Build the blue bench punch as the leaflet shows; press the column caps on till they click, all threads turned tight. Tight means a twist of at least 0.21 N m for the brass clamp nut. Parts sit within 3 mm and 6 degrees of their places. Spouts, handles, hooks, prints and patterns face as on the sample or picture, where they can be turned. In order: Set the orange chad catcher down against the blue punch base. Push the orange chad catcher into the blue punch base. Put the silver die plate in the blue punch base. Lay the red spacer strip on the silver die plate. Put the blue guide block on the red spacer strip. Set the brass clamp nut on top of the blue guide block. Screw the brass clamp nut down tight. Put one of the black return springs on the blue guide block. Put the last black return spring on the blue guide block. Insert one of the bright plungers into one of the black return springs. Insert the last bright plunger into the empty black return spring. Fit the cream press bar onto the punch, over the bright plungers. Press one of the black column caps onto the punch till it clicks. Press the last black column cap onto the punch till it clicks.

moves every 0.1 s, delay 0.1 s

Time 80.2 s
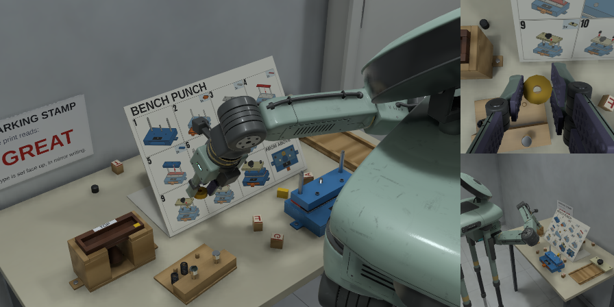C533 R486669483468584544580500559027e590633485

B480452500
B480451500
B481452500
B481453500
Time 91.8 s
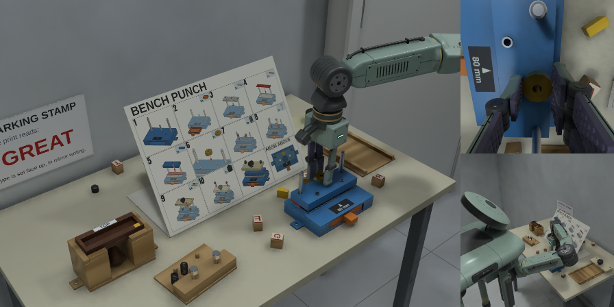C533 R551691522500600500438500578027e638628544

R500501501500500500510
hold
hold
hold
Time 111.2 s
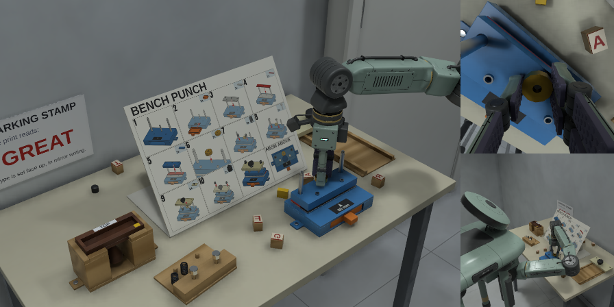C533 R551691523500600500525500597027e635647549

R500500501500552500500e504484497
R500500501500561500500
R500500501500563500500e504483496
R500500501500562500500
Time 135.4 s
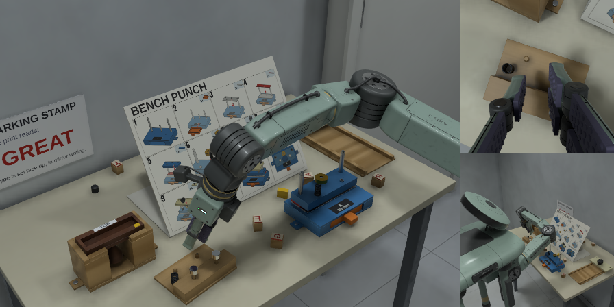C533 R479686462467593518544499590022e568638513

R476513485499494500500
R487512493
R495508498
hold
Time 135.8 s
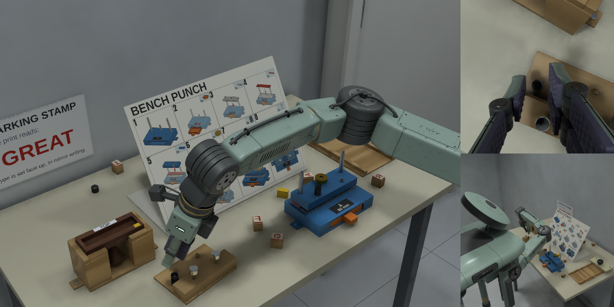C533 R471691457466593514538499593022e562642504

hold
hold
R500507501
R500514501500499501500
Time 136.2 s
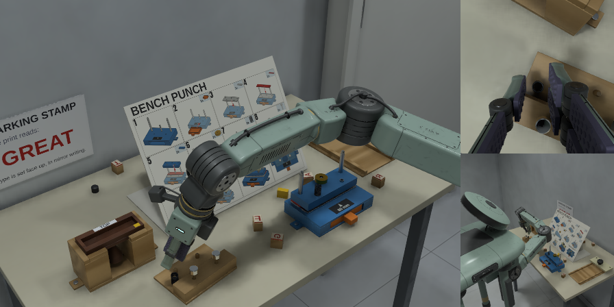C533 R471691457466593514538500593022e562643505

R500520501
R500522501e500507503
R500520500
R500516500
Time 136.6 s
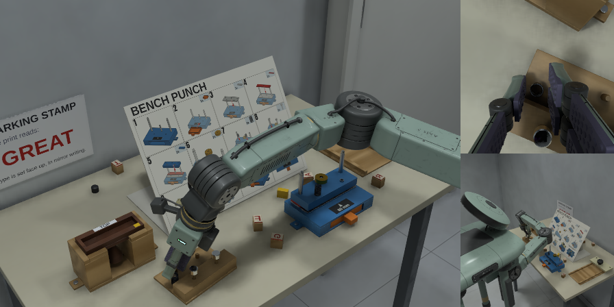C533 R471700457465593514537500593022e562646506

hold
R500503500
hold
R500500500500500500485
hold
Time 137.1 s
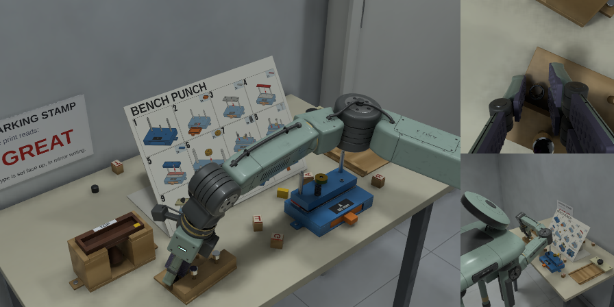C533 R471703457465593514537500593022e562648506

hold
hold
hold
hold
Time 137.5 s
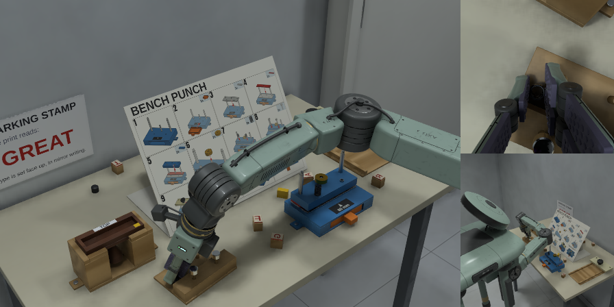C533 R471703457465593514537500593015e562648506

hold
hold
hold
hold
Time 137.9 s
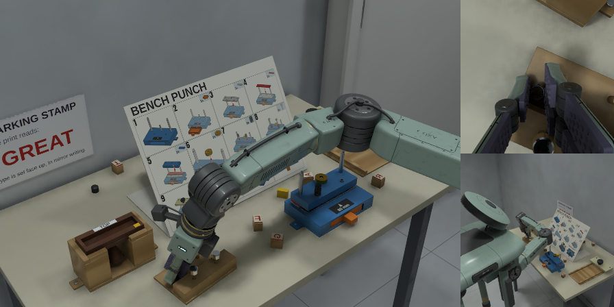C533 R471703457465593514537500593014e562648506

R500492500
R502484501
R511478508
R522477516
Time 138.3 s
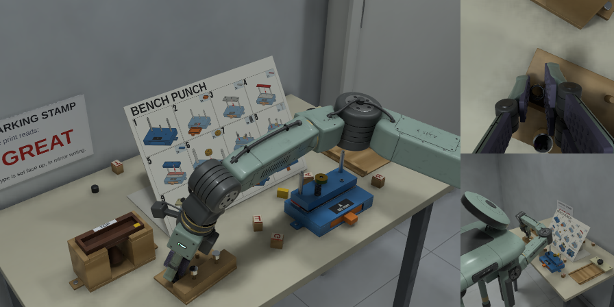C533 R471700457465593514537500593014e562647506

R533478525e526484531
R541479530500499499500
R545480533
R545481533500499499500
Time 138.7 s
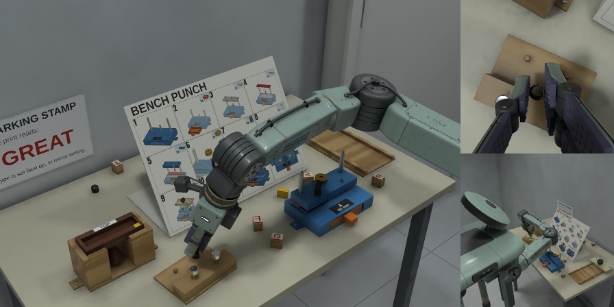C533 R483691466464592514537500593014e572641518

R544482533500499499500e542490533
R545483533e545491531
R545484533500499499500e547492528
R545485533
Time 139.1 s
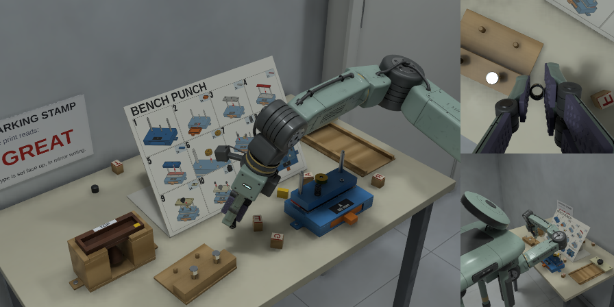C533 R502683479464592513535500594014e589637532

R546486534500499499500
R547488535
R547491535500499499500e556506520
R548493535500499499500e558506516
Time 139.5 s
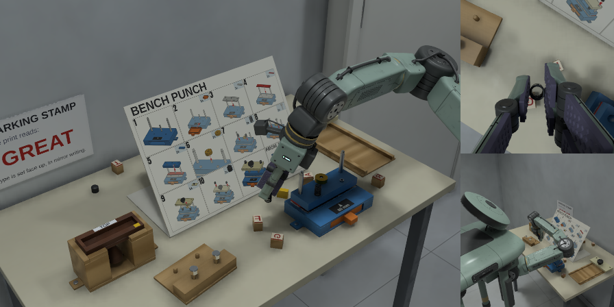C533 R520677493464592513534500594014e610638542

R548494535e560509513
R548495535500499499500e560513509
R548497536e560516505
R548498535500499499500e559518501
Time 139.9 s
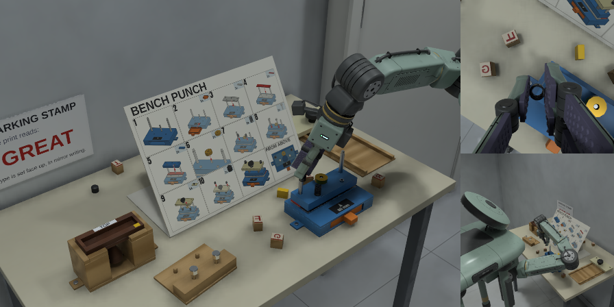C533 R540674507464592513532500595014e634641548

R547499534e558522498
R543503531499499499500e552522494
R530516523
R516528512
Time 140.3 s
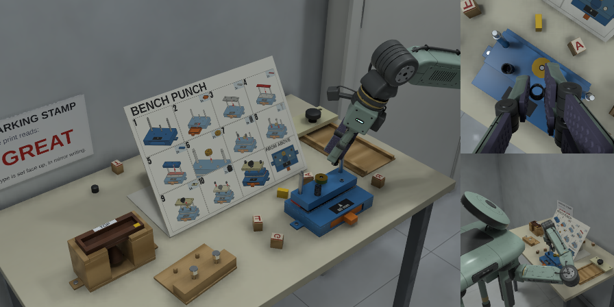C533 R559674520464592512531500595014e658650547

R506530505
R501522501
R500512500
hold
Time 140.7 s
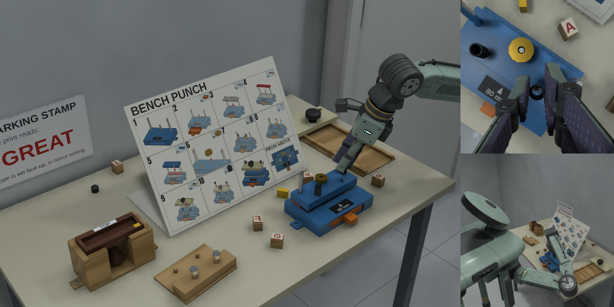C533 R563685524465593511531500595014e664659546

hold
hold
R500503500
R500506499
R500506499
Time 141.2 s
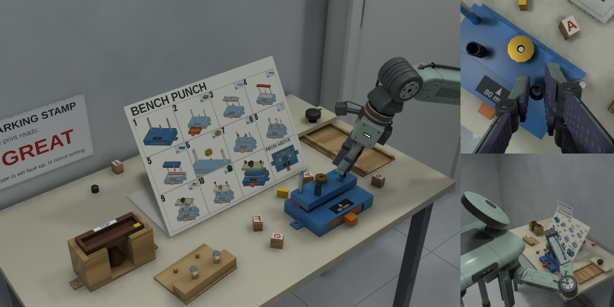C533 R563686524465593511531500595014e664659546

R500505500
R500504501
R500504500e502498500
hold
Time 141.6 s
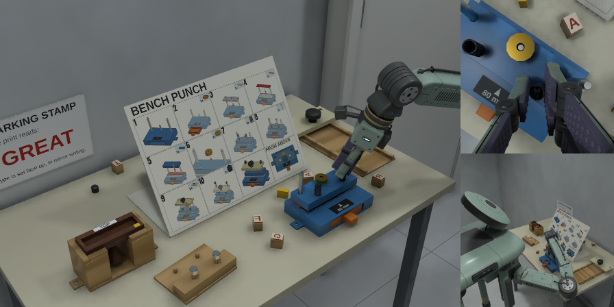C533 R563688523464593511531500595014e665661546

hold
hold
R500501500
R499499500
R499500500
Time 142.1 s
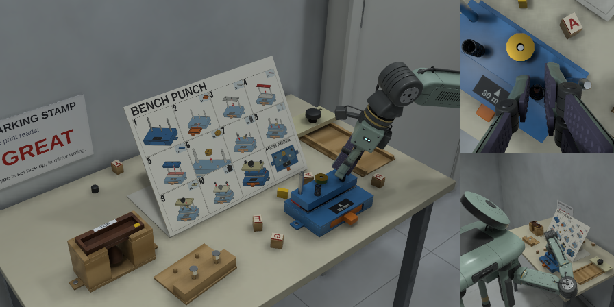C533 R563688523464593512531500595014e665660546

hold
R500501500
hold
R499501500
hold
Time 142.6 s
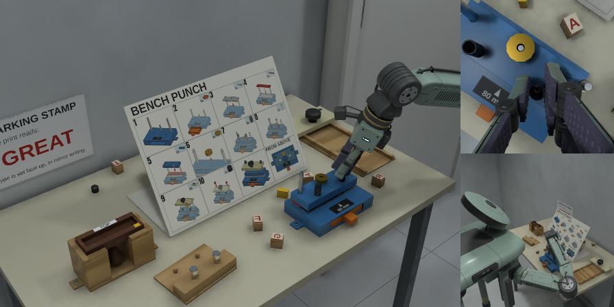C533 R563688523465593511531500595014e665660546

R500500499
R501500499
hold
R501500500
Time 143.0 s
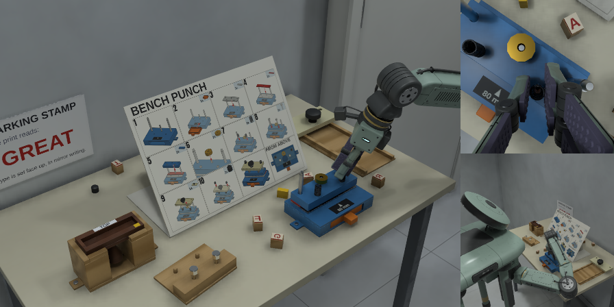C533 R563688523464593512531500595014e665660546

R501500500
R501500501
hold
R500500501
hold
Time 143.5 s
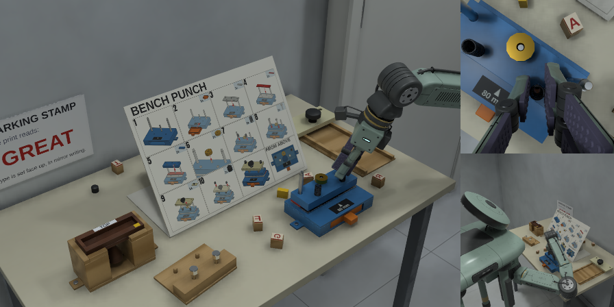C533 R563688523464593511531500595014e665660546

R500501500
hold
R500501500
hold
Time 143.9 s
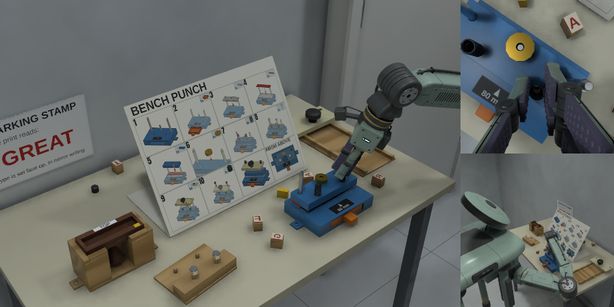C533 R563689523464593511531500595014e665660546

hold
R500501500
R500502500500500500510
R500502500500500500508
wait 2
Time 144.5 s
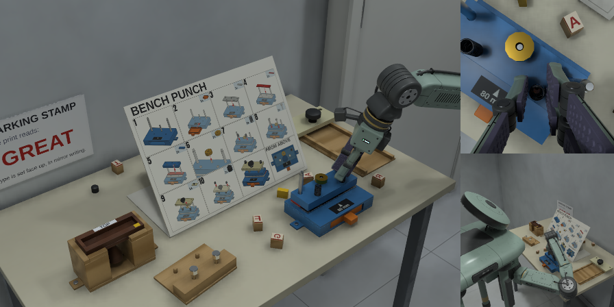C533 R563689524464593511531500595021e665661546

hold
hold
R500492499
R498485498500500500508
R490481491
